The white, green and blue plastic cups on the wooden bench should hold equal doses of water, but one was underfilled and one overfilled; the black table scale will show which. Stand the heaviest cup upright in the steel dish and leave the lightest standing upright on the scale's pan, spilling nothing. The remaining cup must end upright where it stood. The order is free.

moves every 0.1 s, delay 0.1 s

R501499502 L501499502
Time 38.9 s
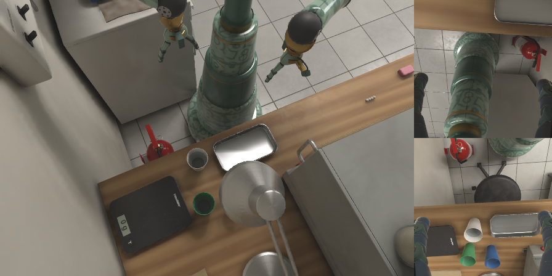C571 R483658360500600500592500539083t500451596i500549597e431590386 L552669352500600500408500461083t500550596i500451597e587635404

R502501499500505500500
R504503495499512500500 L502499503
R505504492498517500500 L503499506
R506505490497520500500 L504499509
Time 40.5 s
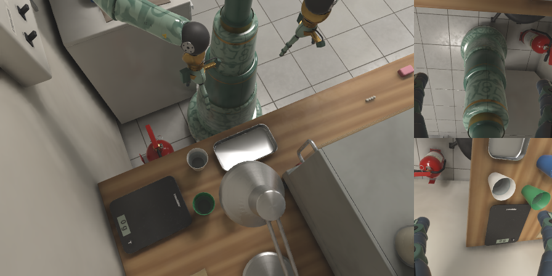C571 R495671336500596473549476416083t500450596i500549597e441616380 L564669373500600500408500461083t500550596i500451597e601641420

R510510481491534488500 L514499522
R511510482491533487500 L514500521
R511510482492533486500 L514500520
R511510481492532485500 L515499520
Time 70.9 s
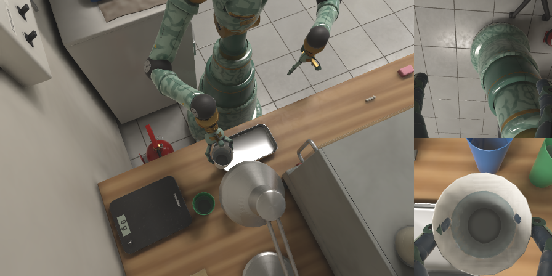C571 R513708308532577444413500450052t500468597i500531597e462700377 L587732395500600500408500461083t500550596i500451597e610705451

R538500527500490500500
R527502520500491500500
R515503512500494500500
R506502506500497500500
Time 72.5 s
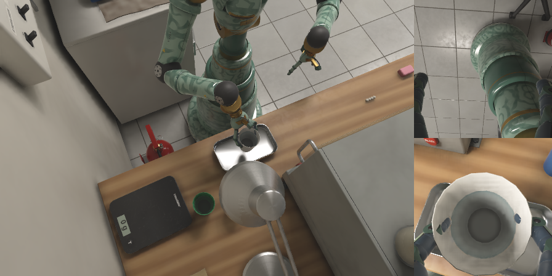C571 R531710320541577451424499435052t500468597i500531597e469704377 L587732395500600500408500461083t500550596i500451597e610705451

R499515501
R499518501
R500515501499500500500
R500509501t500503500i500496500
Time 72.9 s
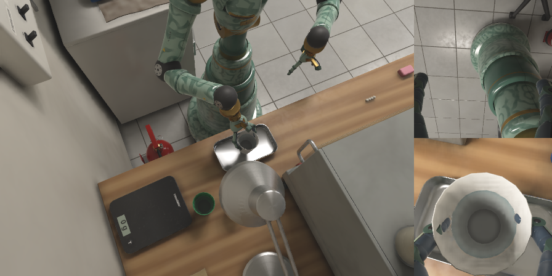C571 R531717320542577452424501435052t500468597i500531597e469705380 L587732395500600500408500461083t500550596i500451597e610705451

R500504501t500501500i500499500
Rt500499500i500501500
Rt500496500i500503500
Rt500494500i500505500
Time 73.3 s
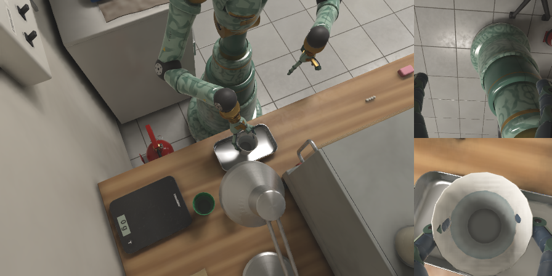C571 R531719320542577451424500435053t500467597i500531597e469706381 L587732395500600500408500461083t500550596i500451597e610705451

Rt500490500i500511500
hold
hold
Ri500503499
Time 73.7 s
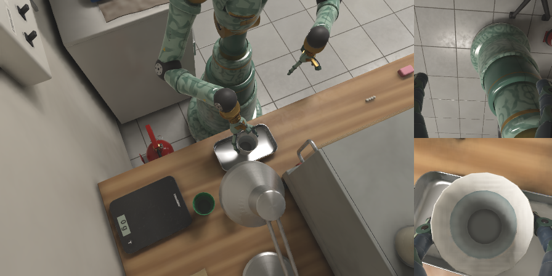C571 R531719320542577451424500435071t500458597i500540598e469706381 L587732395500600500408500461083t500550596i500451597e610705451

hold
hold
hold
hold
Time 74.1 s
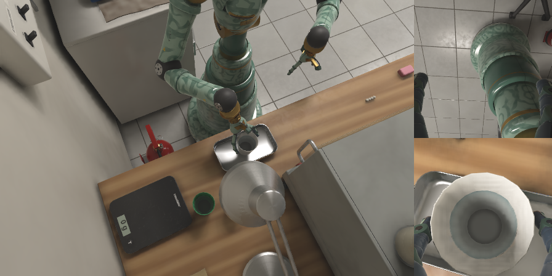C571 R531719320542577451424500435076t500457597i500543597e469706381 L587732395500600500408500461083t500550596i500451597e610705451

R498492502t500497500i500503500
R497484503500501500500t500496500i500505500
R496476502500502500500t500495500
R494471498500503500500i500503500e499491486
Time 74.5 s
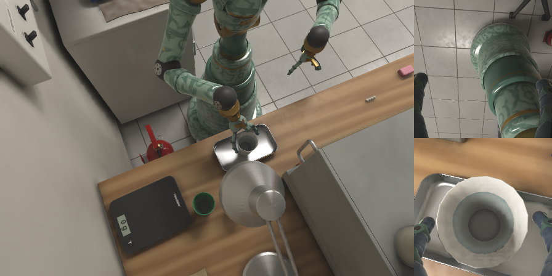C571 R531716320542577451424500436081t500454597i500546597e468705380 L587732395500600500408500461083t500550596i500451597e610705451

R490475486500505500500t500498500e500488484
R486482474500506500500i500501500
R479489466500506500500
R473494462500506500500
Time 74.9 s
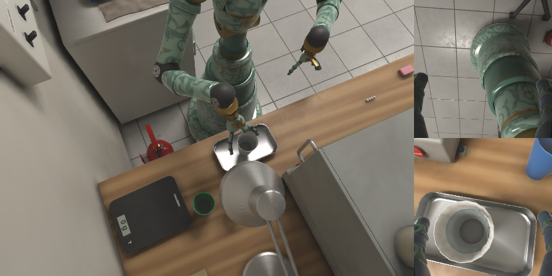C571 R526706314538577448419500441083t500451596i500549596e468701374 L587732395500600500408500461083t500550596i500451597e610705451

R469497461500506500500
R467498461500506500500
R466498462500506500500
R466498464499506500500
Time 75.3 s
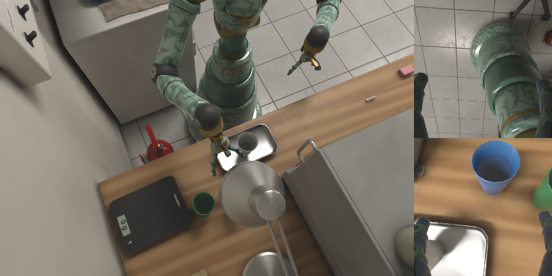C571 R513704296533577445414501449083t500450596i500549596e467696369 L587732395500600500408500461083t500550596i500451597e610705451

R467499466499507501500
R470500469500507500500
R479500477500506500500
R488500485500504500500
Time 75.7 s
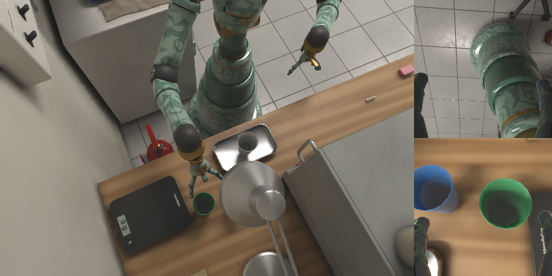C571 R498704281528577442409501458083t500451596i500549596e468690363 L587732395500600500408500461083t500550596i500451597e610705452

R495500494
R499499500
hold
hold
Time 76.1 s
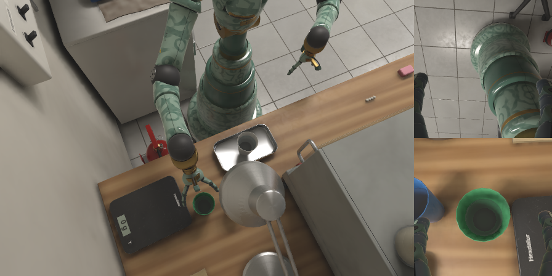C571 R495705276526577441408501461083t500450596i500549596e470688361 L587732395500600500408500461083t500550596i500451597e610705452

R500499501
hold
R500501501t500501500i500499500
R501505500499500501500
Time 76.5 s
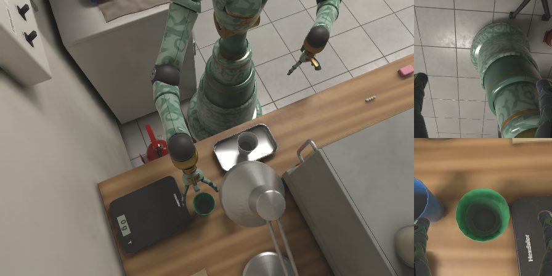C571 R495705276526577441408501461083t500450596i500549596e470687361 L587732395500600500408500461083t500550596i500451597e610705452

R502513499t500502501i500496502
R503521497t500505502i500491503
R503524496500501500500t500505500i500495500
R503523497t500503499
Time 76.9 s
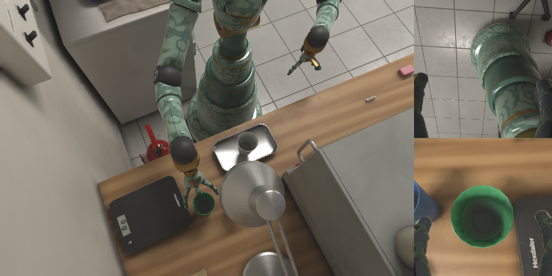C571 R496711275525577441408500461083t500453597i500546598e472689361 L587732395500600500408500461083t500550596i500451597e610705452

R503519498t500501498i500500498
R501513498t500502499i500498499
R501507500t500504500
Rt500504501i500493501
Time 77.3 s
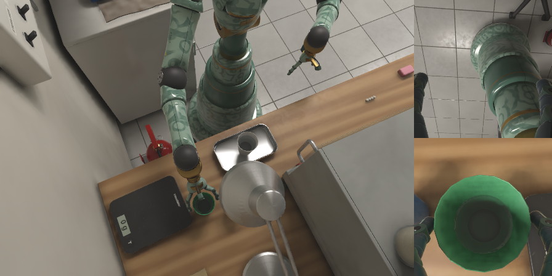C571 R497719273524577441408500462074t500457596i500542597e475690361 L587732395500600500408500461083t500550596i500451597e610705452

Rt500502500i500499500
Rt500503501i500493501
Rt500502499i500497499
Rt500510499i500490499
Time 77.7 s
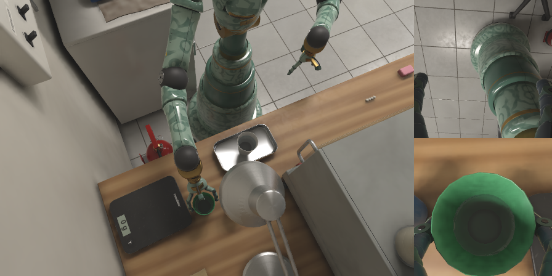C571 R497720273524577441408500462066t500461597i500538597e475690361 L587732395500600500408500461083t500550596i500451597e610705452

Rt500510499
Rt500509500i500495500
Rt500499501i500493500
Rt500499501i500491500
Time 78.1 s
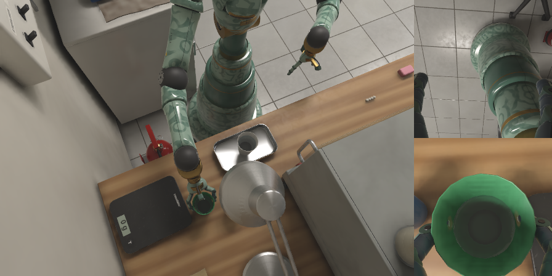C571 R497720273524577441408500462056t500467596i500533597e475690361 L587732395500600500408500461083t500550596i500451597e610705452

Rt500501500i500489500
R500499501t500505500i500492500
Rt500507500
hold
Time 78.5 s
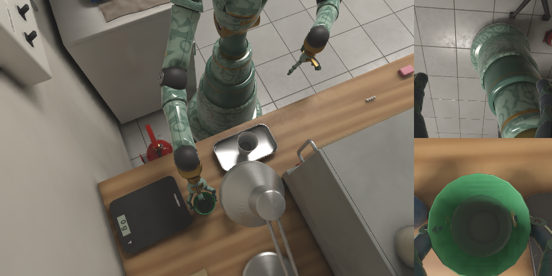C571 R497720273524577441408500462055t500464597i500530597e475690361 L587732395500600500408500461083t500550596i500451597e610705452

hold
hold
hold
R501498502
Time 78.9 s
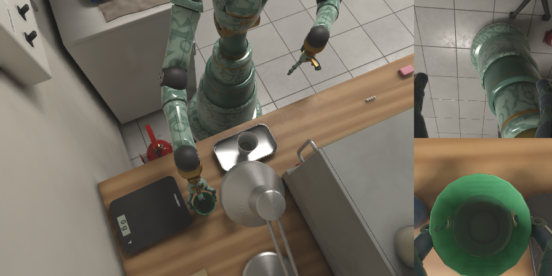C571 R497720273524577441408500462055t500465597i500531597e475690361 L587732395500600500408500461083t500550596i500451597e610705452

hold
hold
hold
R498493503499502500500
